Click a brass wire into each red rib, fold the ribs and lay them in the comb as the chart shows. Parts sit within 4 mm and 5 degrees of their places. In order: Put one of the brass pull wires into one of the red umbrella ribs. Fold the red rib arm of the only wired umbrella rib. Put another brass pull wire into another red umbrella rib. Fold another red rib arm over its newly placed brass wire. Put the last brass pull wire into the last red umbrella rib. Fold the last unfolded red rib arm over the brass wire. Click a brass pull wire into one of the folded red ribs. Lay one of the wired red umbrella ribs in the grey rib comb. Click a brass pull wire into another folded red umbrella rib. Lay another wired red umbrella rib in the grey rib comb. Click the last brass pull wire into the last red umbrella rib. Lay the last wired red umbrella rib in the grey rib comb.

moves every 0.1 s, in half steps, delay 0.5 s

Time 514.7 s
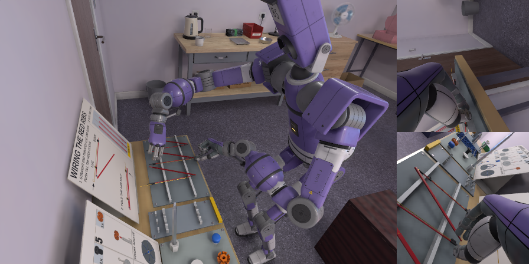C537 R471666427480598496512498401017t515531624i524562626m506563626r490540566e519618513 L512674434418554480524500403000t515464624i517450625m506456571r490460562e598658360

R515536510501508494500 L528456464505494479500
R504538503 L525450455508494477500
R500528500 L522458461506494477500r500500501
R500514500e498498498 L512474476
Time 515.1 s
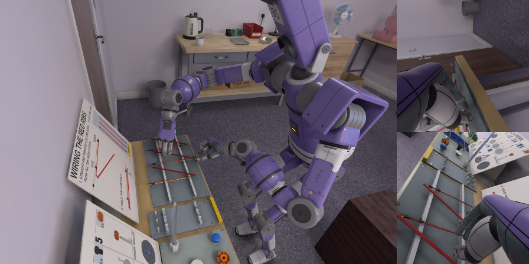C537 R482666435495600499491499400017t515531624i524562626m506563626r490540566e524618523 L513673434419555480524500403002t515467624i516443626m506456571r490460563e598658360

L505490491501498494500
hold
L500500500
Rt500503500i500496500m500497500
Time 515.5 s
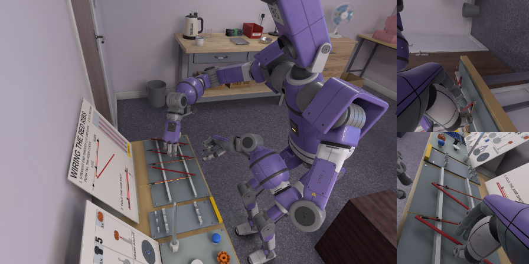C537 R486672437499600500485500401017t515531624i524562626m506563626r490540566e526621524 L519665427428566480527500404005t515468624i516439626m506456574r490460565e596654353

Rt500506500i500494500m500494500
Ri500493500
Rt500505500i500493500m500494500
Rt500505500i500493500m500494500
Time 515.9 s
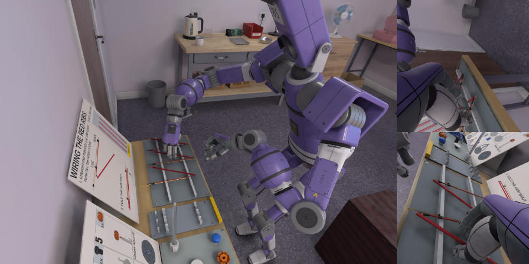C537 R486674437499600500485500401017t515531624i524562626m506563626r490540566e525620524 L521663425431570479529500404005t515468624i516439626m506456574r490460566e596653352

Rt500505500m500494500
Rt501504498i499497498m500499498
Rt501509496i499496497m500498497r500500498
Rt502513495i498494497m499496497r500500497
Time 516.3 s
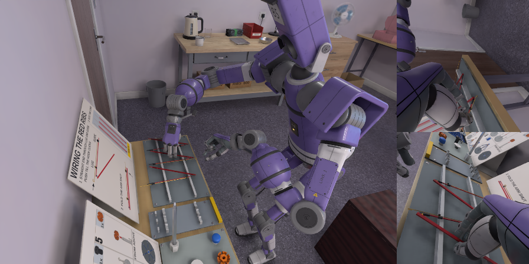C537 R486674437499600500485500401004t515537625i524555626m506556626r490540566e525620524 L520663425431569479529500404005t515468624i516439626m506456574r490460566e595653352

hold
Rt502511496r500500497
Rr500500497
hold
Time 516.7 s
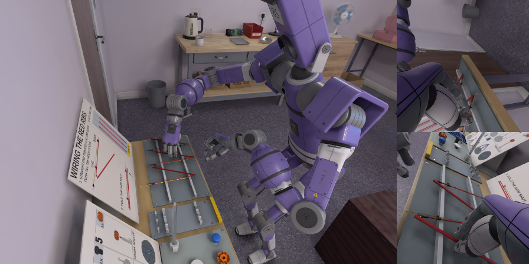C537 R486674437499600500485500401001t515538624i524553626m507555625r490541565e525620524 L520663425431569479529500404005t515468624i516439626m506456574r490460566e595653352

Rr500501497
hold
hold
R498488500500498498500t501510497r500501498
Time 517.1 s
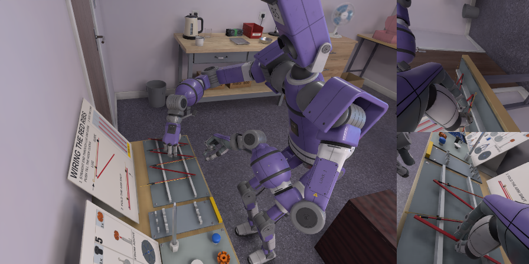C537 R486674437499600500485500401000t515539624i524553626m506554625r490541561e525620524 L520663425431569479529500404005t515468624i516439626m506456574r490460566e595653352

R496474499501496496500
R490458498504498486500
R486450496508498475500
R485454494509498467500
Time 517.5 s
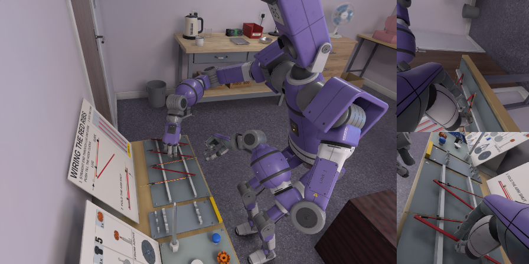C537 R486674437499600500485500401000t515539624i524553626m506554625r490542558e525620524 L520663425431569479529500404005t515468624i516439626m506456574r490460566e595653352

R484462496511500465500
R486470496512500463500
R490478496511500465500
R494486497508500477500
